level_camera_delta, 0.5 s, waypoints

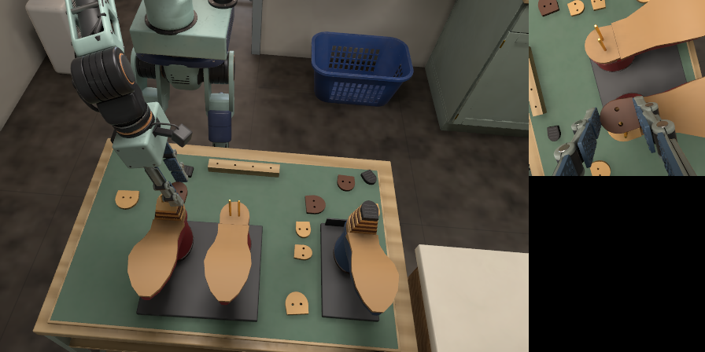R -142 661 438, 23 97 -1, -5 0 -100, 44. Base. Camera 932, 4 82 58, 100 -5 0

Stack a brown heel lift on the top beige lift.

R477509501500499500489 B500500500
